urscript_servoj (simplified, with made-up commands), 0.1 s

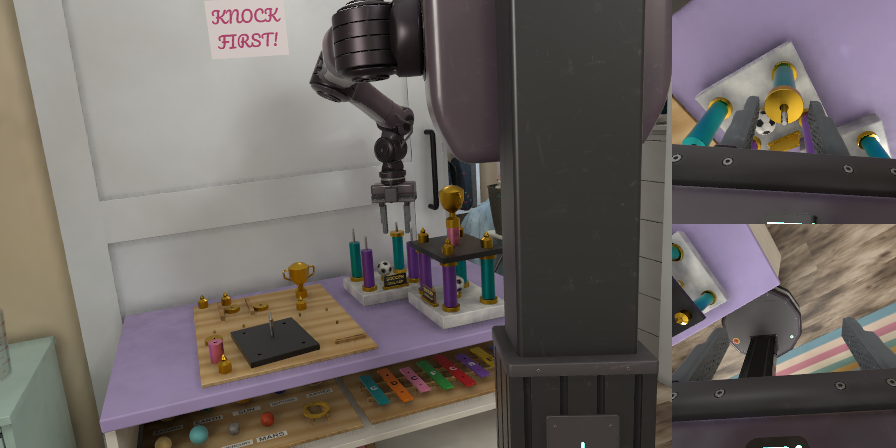R joints 120 46 -112 122 -79 17 163, 407 -177 335, 0 0 -100, 0 -100 0, 110. L joints 87 19 -116 50 -67 15 -65, 618 216 149, -1 0 -100, -16 -99 0, 47. Torso joints 817. Base. Camera -740 181 459, 97 14 -21, 12 -99 -9
right: servoj([2.0963, 0.8049, -1.9597, 2.1239, -1.3839, 0.3019, 2.8482])
right: rq_move(0)
left: servoj([1.5260, 0.3392, -2.0332, 0.8738, -1.1667, 0.2668, -1.1352])
left: rq_move(147)
set_torso([0.817])
set_base([0.000, 0.000, 0.0000])

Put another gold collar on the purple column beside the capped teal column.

right: servoj([2.0970, 0.8047, -1.9587, 2.1261, -1.3842, 0.3020, 2.8508])
left: servoj([1.5896, 0.4299, -1.9918, 1.0064, -1.2238, 0.2330, -1.0658])
set_base([0.000, 0.000, 0.0004])
